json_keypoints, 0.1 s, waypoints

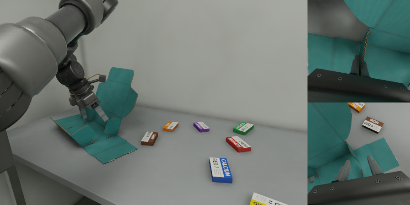R 525 -84 120, 41 -24 -88, -59 -81 -5, 50. L 649 148 41, 12 -6 -99, -41 -91 0, 2. Base. Camera -77 -608 403, 86 42 -29, 43 -90 -4
{"right": {"points": [475.9, -54.5, 225.8, 545.5, -55.2, 121.9, 503.9, -112.0, 118.3]}, "left": {"points": [635.2, 154.4, 159.6, 644.5, 137.6, 40.6, 653.6, 157.8, 40.5]}, "base": [0.0, 0.0, 0.000]}

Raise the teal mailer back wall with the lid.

{"right": {"points": [425.0, -154.7, 237.2, 482.1, -132.6, 128.1, 420.7, -163.6, 112.5]}, "left": {"points": [594.0, 151.8, 135.5, 635.9, 132.1, 24.4, 641.3, 151.4, 24.8]}}
